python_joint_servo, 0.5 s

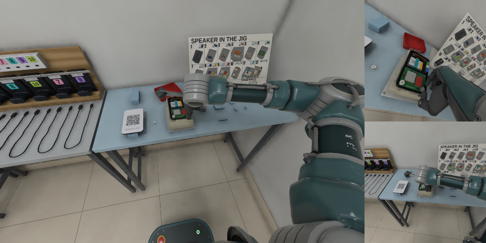R joints 89 48 -91 122 54 -87 88, 513 -114 75, -3 1 -100, 97 -23 -3, 7, tips 18 32 106, 18 63 107, 7 44 74, -10 41 66, -21 39 59. Torso joints 582. Base. Camera 129 -17 499, 63 -11 -77, -18 -98 0
arm.servo_j([1.561, 0.842, -1.585, 2.125, 0.937, -1.525, 1.532])
arm.gripper.move(0.007)
arm.move_thumb(0.018, 0.032, 0.106)
arm.move_index(0.018, 0.063, 0.107)
arm.move_middle(0.007, 0.044, 0.074)
arm.move_ring(-0.010, 0.041, 0.066)
arm.move_little(-0.021, 0.039, 0.059)
torso.move(0.582)
base.move(0.000, 0.000, 0.000)

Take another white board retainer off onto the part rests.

arm.servo_j([1.532, 0.842, -1.598, 2.123, 0.901, -1.508, 1.543])
arm.gripper.move(0.004)
arm.move_thumb(0.018, 0.034, 0.107)
arm.move_index(0.018, 0.059, 0.108)
arm.move_middle(0.006, 0.044, 0.074)
arm.move_ring(-0.010, 0.040, 0.066)
arm.move_little(-0.021, 0.039, 0.060)
